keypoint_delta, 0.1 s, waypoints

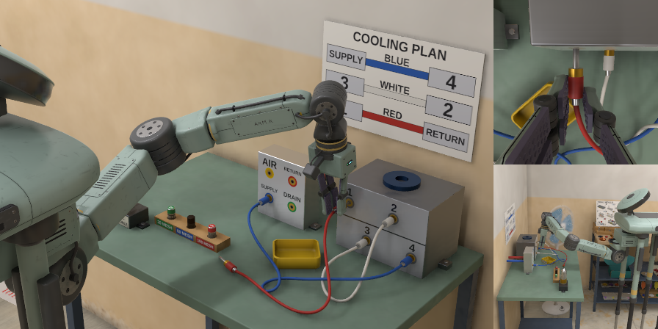R 186 788 1498, 12 98 13, 75 0 -66, 14. Base. Camera 917, 0 42 91, 100 0 0

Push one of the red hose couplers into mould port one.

R514500513513500494491500514 B500500500
